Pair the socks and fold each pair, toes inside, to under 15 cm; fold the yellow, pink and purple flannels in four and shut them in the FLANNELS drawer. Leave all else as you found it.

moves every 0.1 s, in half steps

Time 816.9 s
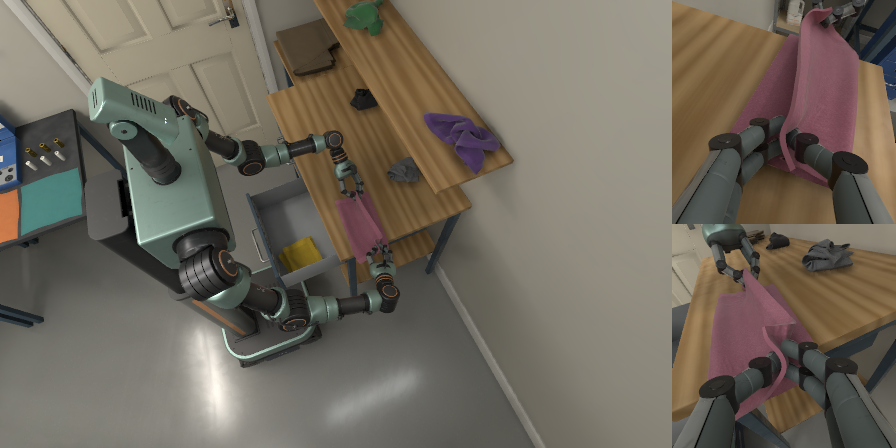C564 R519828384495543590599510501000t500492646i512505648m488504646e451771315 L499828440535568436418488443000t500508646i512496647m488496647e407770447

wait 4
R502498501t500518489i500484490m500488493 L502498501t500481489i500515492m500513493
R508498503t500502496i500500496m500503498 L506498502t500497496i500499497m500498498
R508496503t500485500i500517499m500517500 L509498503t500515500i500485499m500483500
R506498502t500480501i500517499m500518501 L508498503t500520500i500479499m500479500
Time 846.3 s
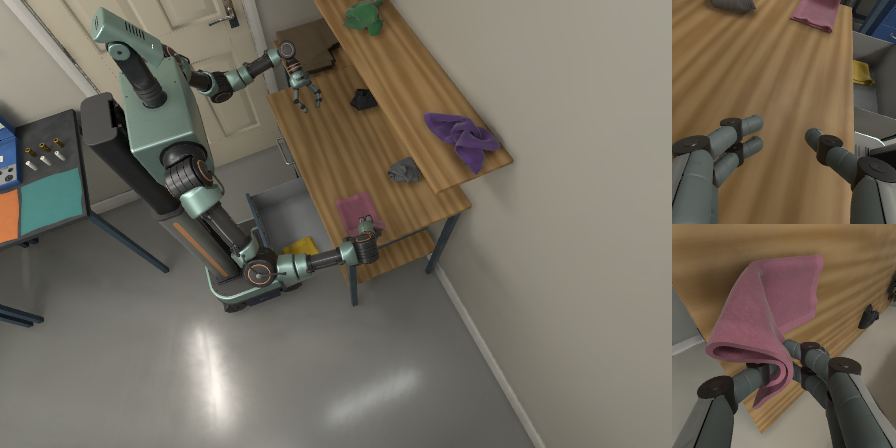C564 R510809399507572569474434571000t500489647i512506648m488506647e427768347 L455809540535568436418488443039t500529646i512472646m488472646e363781544

R509498469 B500517500
R511498470 B500517500
R511498470 B500517500
R509498471 B499516500
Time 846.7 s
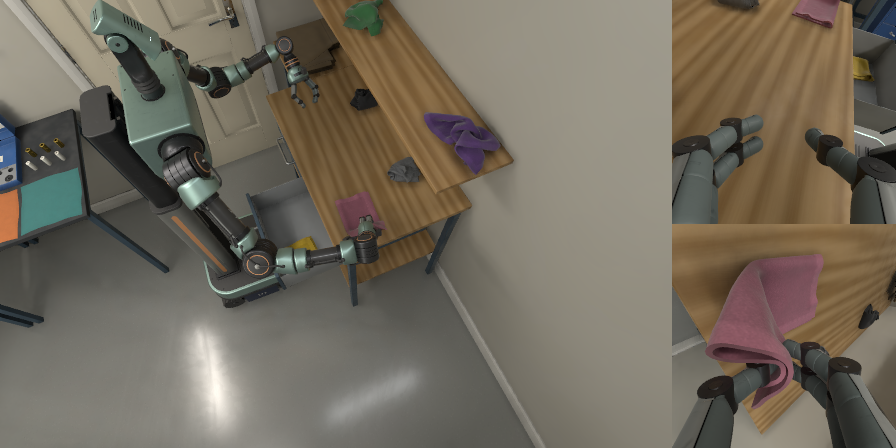C564 R510809399507572569474434571000t500489647i512506648m488506647e426766353 L452809547535568436418488443039t500529646i512472646m488472646e360781551

R509496471 B499515500
R509496469 B499515500
R509498471 B499515500
R510498474 B500515500
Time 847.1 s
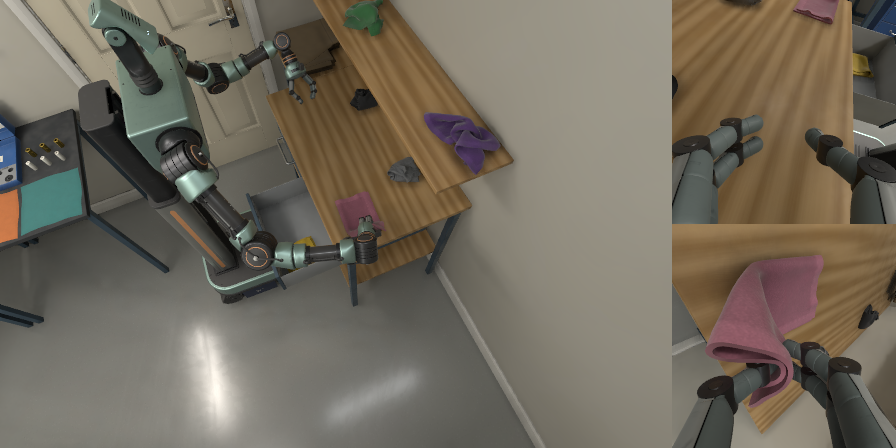C564 R510809399507572569474434571000t500489647i512506648m488506647e426764359 L449809553535568436418488443039t500529646i512472646m488472646e358781557

R509498476 B500515500
R510498474 B500514500
R508498473 B499514500
R505496474 B499513500
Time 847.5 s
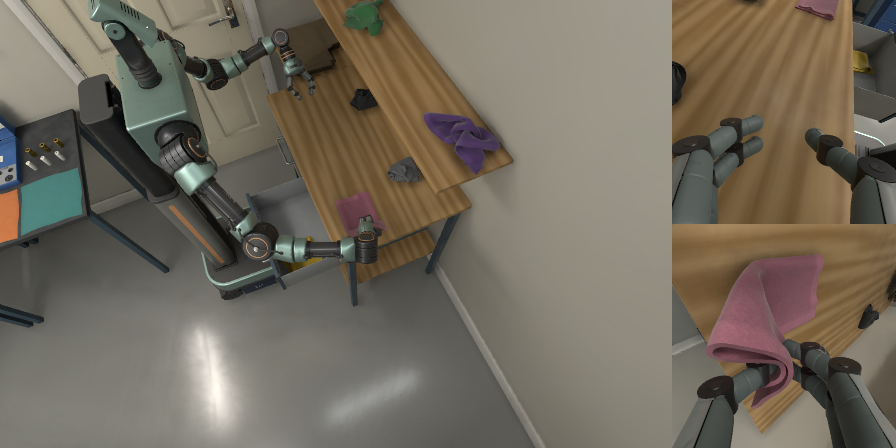C564 R510809399507572569474434571000t500489647i512506648m488506647e426762365 L447809558535568436418488443039t500529646i512472646m488472646e356781562

R506496477 B499513500
R506498477 B500513500
R508498479 B500512500
R507498481 B500511500
